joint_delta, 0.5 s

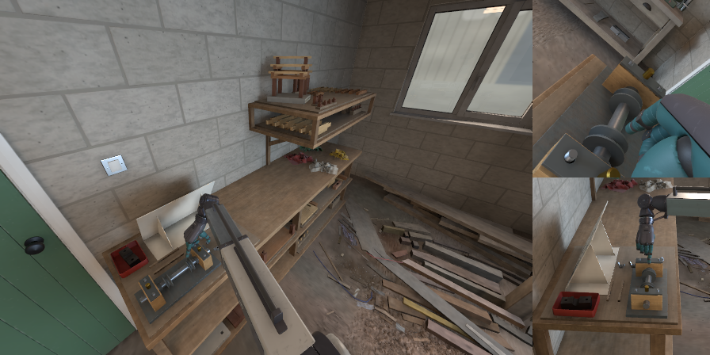R joints 9 85 200 35 -97 -108, 685 0 928, 0 0 -100, -17 99 0, 65, tips 15 -10 122, 16 103 119, 6 37 90, -9 31 78, -18 32 70. Torso joints 683. Base. Camera 24 115 1685, 66 -53 -53, -62 -78 0

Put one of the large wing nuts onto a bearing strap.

R529510538510528556480t500516500i498489503m500499497r500500499l501500500 B500500500
